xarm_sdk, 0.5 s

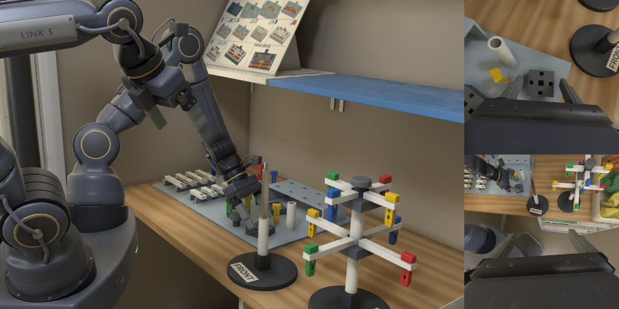R 307 -134 405, 38 41 -83, 73 -68 0, 110. L 472 289 50, 49 -37 -79, -60 -80 0, 76. Base. Camera 405 -973 597, -1 96 -28, 100 1 2
right.set_servo_cartesian([307.3, -134.2, 405.0, -179.8, -33.6, 46.7])
right.set_gripper_position(850)
left.set_servo_cartesian([472.5, 289.1, 49.8, 179.8, -38.0, -36.6])
left.set_gripper_position(585)
base.move(0.0, 0.0, 0.0)

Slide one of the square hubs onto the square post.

right.set_servo_cartesian([307.6, -133.9, 405.0, -179.8, -33.6, 46.7])
left.set_servo_cartesian([472.6, 289.7, 27.1, 179.8, -37.9, -36.6])
left.set_gripper_position(392)
base.move(0.1, -0.1, 0.0)
